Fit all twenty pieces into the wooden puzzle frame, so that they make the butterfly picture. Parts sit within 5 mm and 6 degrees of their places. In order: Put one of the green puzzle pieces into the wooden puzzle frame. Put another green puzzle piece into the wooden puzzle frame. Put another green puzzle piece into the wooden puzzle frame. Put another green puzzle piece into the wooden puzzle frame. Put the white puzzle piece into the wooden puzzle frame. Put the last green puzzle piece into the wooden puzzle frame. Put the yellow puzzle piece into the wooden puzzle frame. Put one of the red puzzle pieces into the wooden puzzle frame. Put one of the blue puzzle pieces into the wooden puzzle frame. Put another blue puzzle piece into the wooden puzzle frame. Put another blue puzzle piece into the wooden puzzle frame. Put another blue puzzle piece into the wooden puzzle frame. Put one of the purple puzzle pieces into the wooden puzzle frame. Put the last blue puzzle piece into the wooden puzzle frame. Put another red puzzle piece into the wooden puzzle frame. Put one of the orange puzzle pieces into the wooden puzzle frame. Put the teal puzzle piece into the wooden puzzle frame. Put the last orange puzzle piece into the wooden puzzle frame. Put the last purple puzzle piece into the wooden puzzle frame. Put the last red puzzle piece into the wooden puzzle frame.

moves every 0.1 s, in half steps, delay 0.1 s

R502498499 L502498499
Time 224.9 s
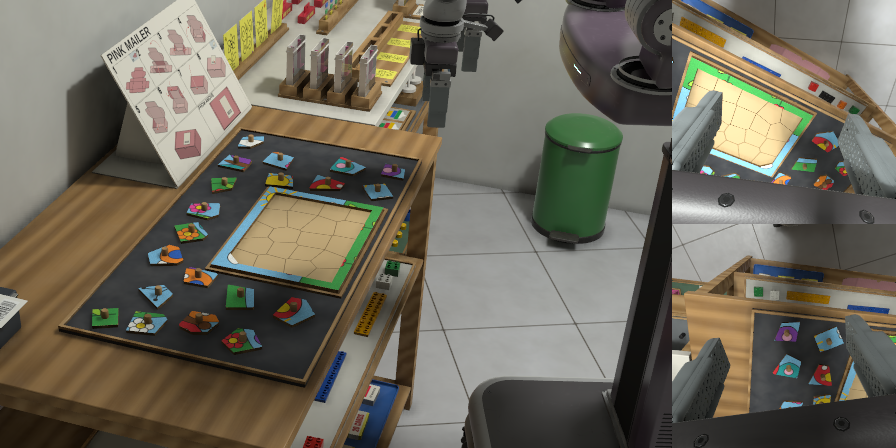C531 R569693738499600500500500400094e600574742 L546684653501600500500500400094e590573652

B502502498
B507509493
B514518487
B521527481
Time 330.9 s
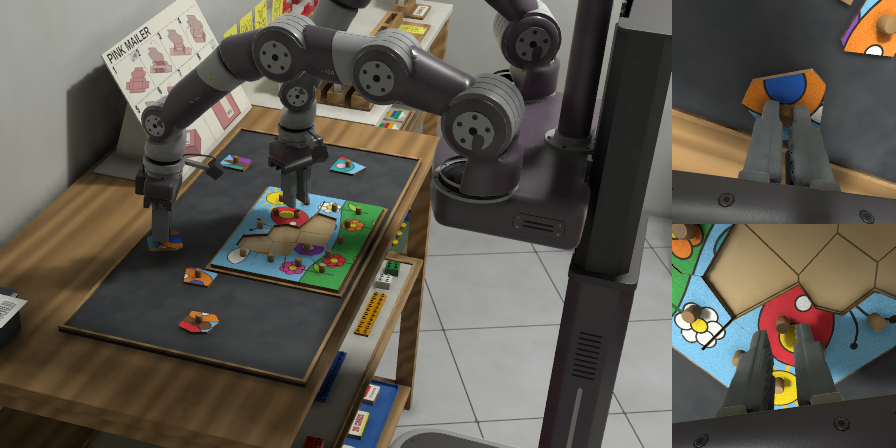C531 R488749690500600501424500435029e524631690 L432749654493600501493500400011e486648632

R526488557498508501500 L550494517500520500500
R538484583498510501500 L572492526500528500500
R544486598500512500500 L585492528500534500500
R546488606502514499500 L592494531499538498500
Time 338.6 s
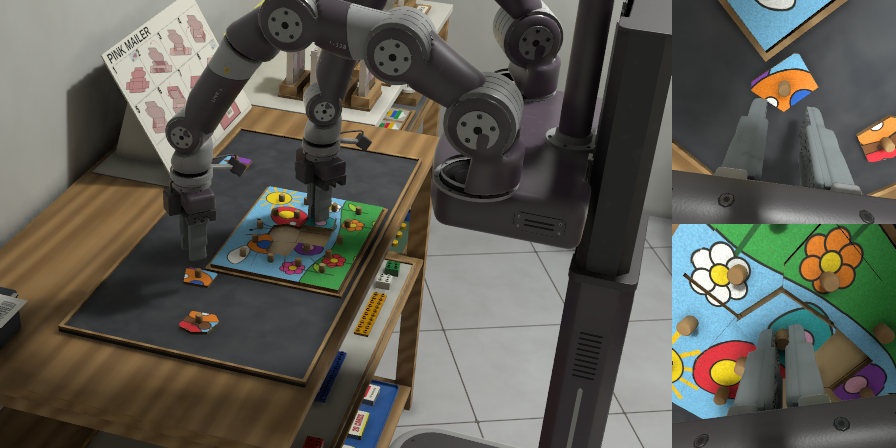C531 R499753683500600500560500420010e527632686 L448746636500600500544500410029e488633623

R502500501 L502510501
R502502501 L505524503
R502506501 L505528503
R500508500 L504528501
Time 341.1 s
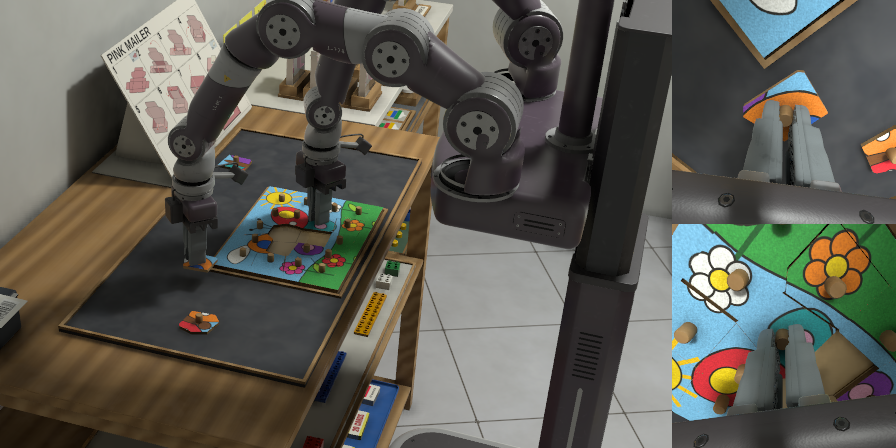C531 R499755684500600500560500420010e526633686 L448750636500600500544500410011e488635624

hold
hold
hold
R502488501 L510496507500510500500
R502470501 L524494518500528500500
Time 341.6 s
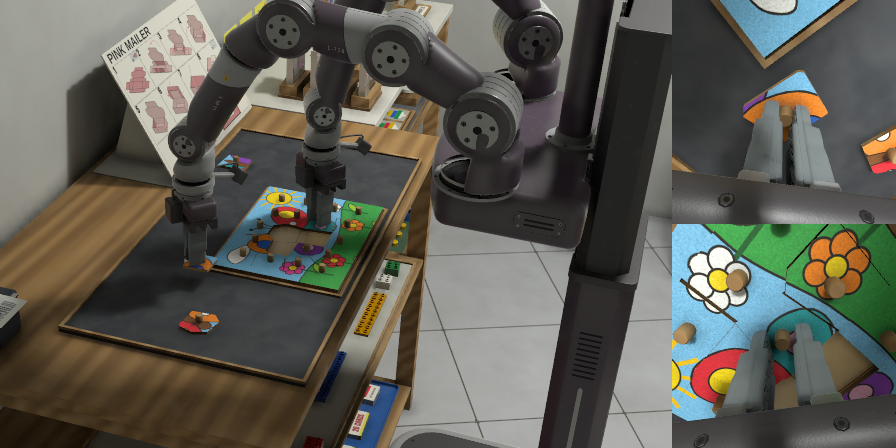C531 R500755684500600500560500420020e527633686 L448750636500600500543500410011e488635624

R494464514498500501508 L539494529500546500500
R475474538497498503500 L551494536500560500500
R455482562497498503500 L555494543498568499500
R441484579497498505500 L554496543498568499500
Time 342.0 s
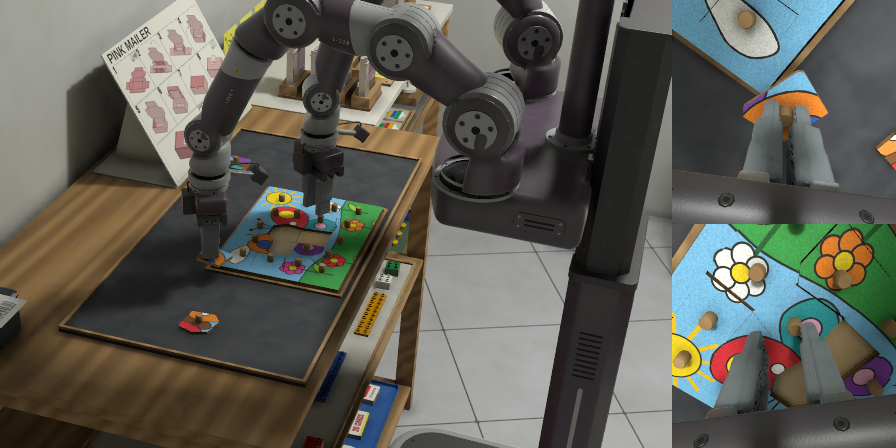C531 R496749689498600499561500421028e527629692 L457749643499600500506500400011e492631630

R435484589495498505500 L554498543500570500500
R434484591496498507500 L557498542502570499500
R436486590496496507500 L555498541500568500500
R434488591496496507500 L555502541499568498500
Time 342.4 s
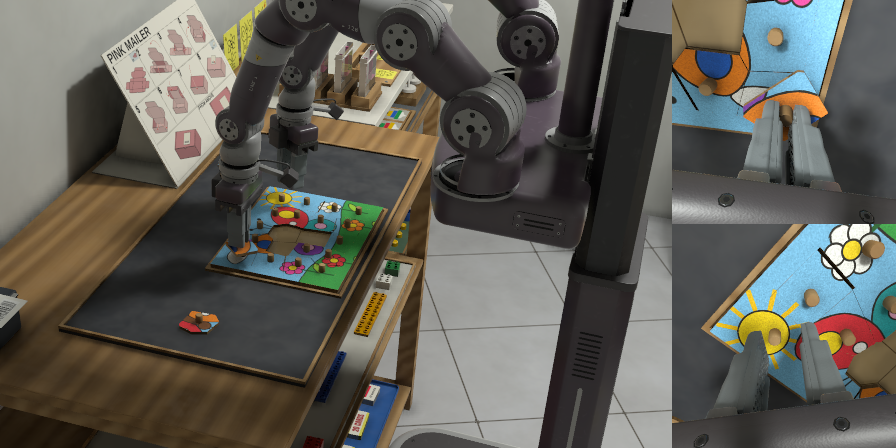C531 R482746709495600495562499422028e525633706 L469748652499600500455500411011e498628637

R432492592496498507500 L554504539499568498500
R431494590498498507500 L552504537500564500500
R433494589498498507500 L546504533500556500500
R438496584496498507500 L537502527500544500500
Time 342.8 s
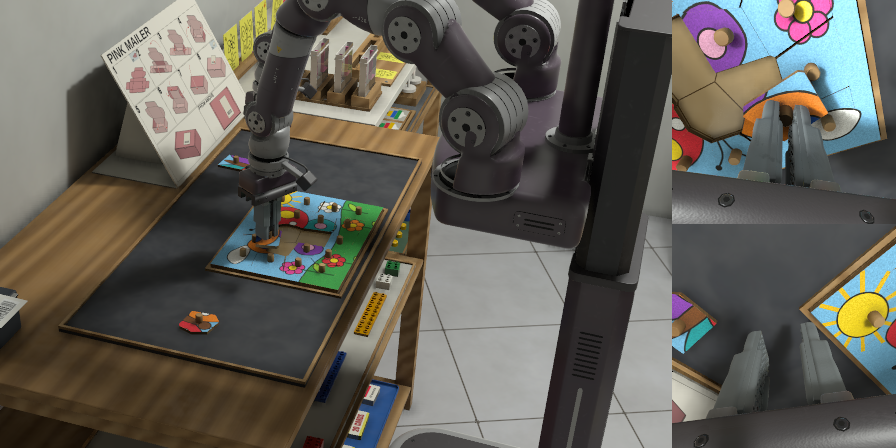C531 R467745729491599491564499423028e521642718 L481749660499600500418499443011e504627644

R446498573 L525510516501528498500
R456500558499498504500 L512524505501512498500
R471500537499498504500 L502526499
L499514498
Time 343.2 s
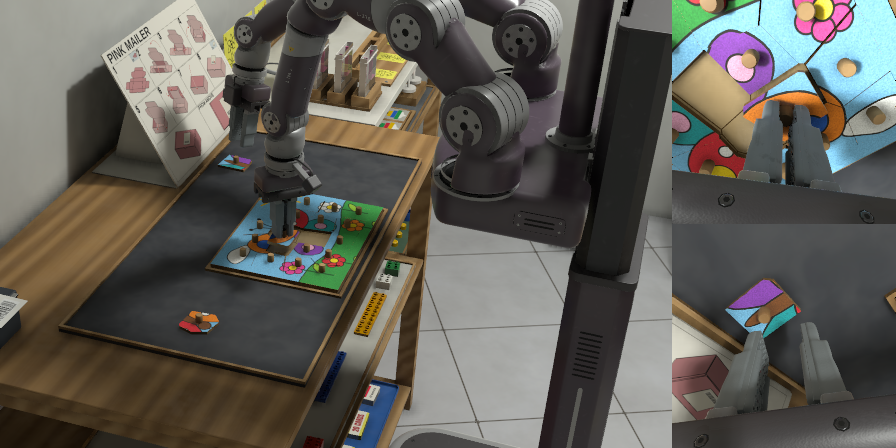C531 R457745745488599488566499425028e519655726 L485753663500600500409500459011e504631647

L501502498501500502500
R503498497
hold
hold
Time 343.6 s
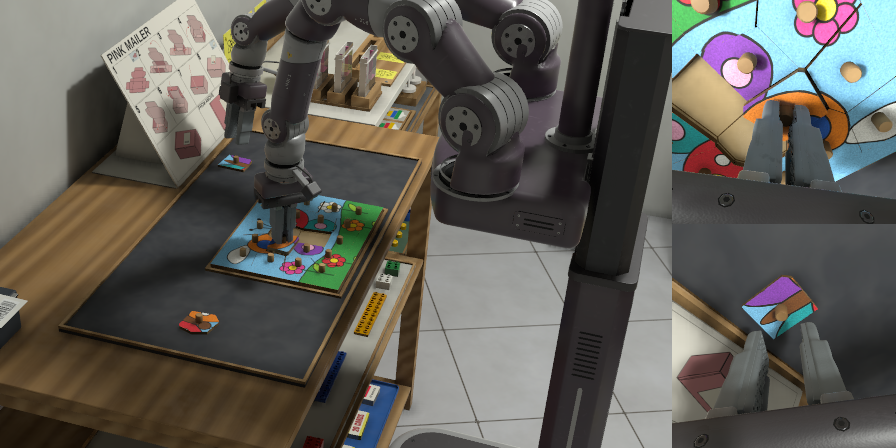C531 R456744745487598488566500425028e519655726 L485754663500600500409500459011e504631647

hold
L501498498
R503496495 L501498496
hold
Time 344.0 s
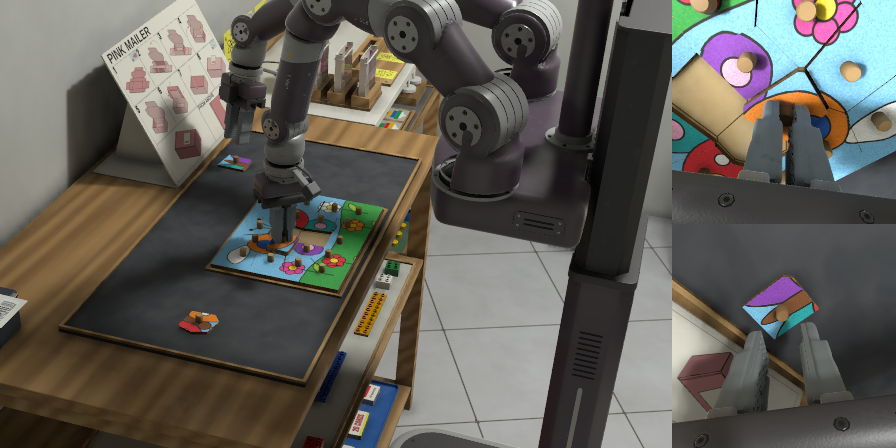C531 R456745745487598488566500425028e519655726 L485754663500600500409500459011e504631647

hold
hold
R500510500 L500500500
R501522502 L498502501
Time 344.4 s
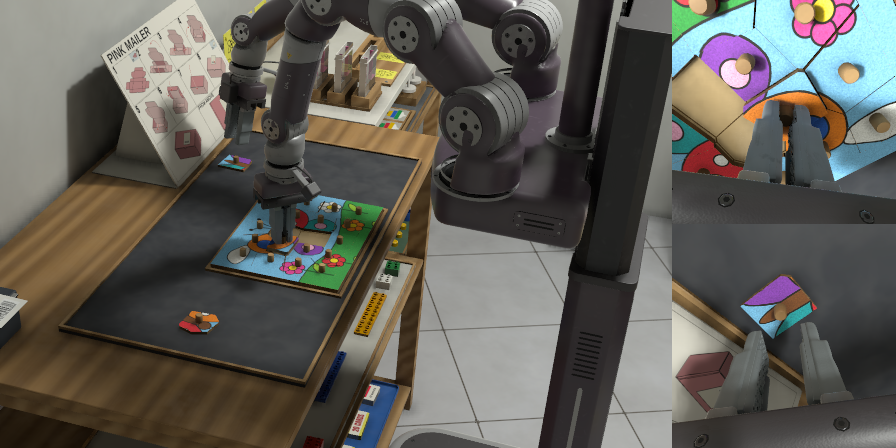C531 R456745745487598488566500425028e519656726 L484754663500600500409500459011e504631647

R502528499 L500504500
R499528498 L502506499
R499528496e494528500 L501506498
R498526494e492524500 L501504496
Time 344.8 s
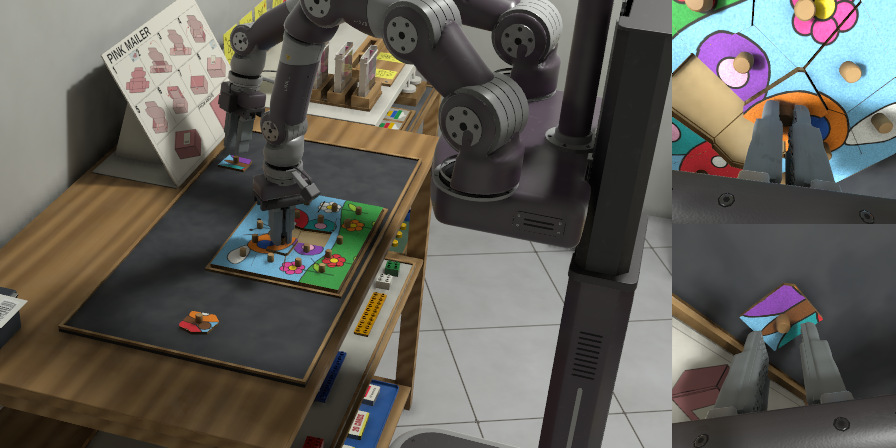C531 R456751745487598488566500425028e518662726 L484756663500600500409500459011e503633647

R498522494
R499512496 L499498496
R501506498 L499500498
hold
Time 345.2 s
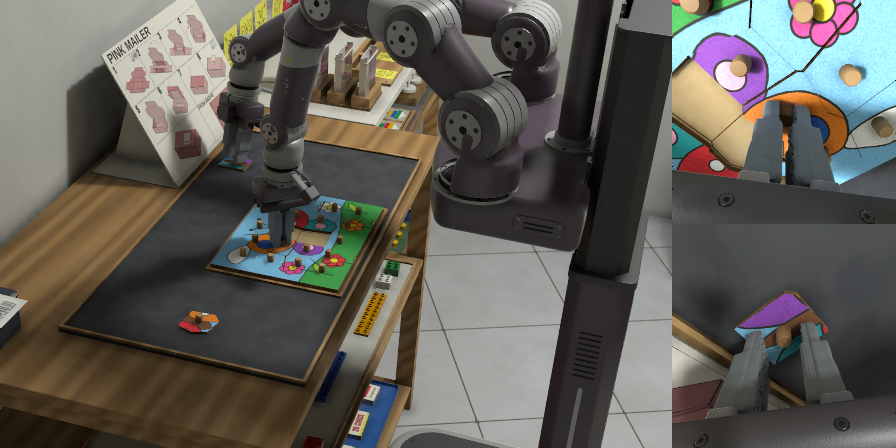C531 R455756745487598488566500425028e518665726 L484756662500600500409500459011e503633647

R501500498
hold
hold
R502496499500500500472
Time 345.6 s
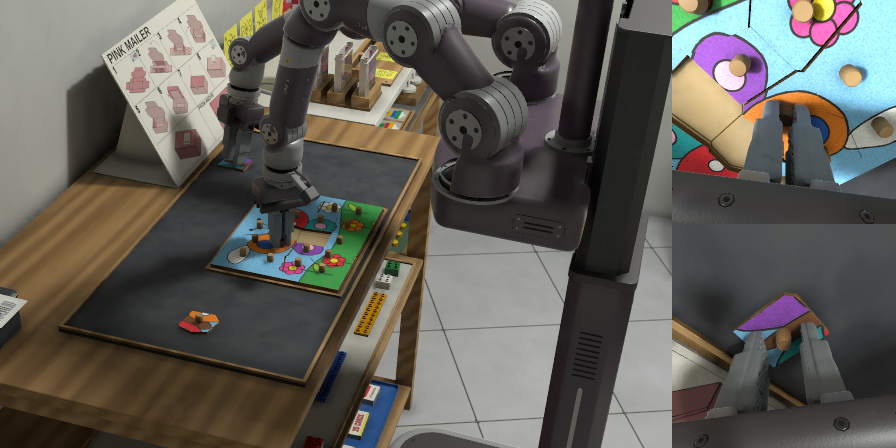C531 R455756745487598488566500425028e518666726 L484756662500600500409500459011e503633647

hold
hold
hold
hold
R501486498
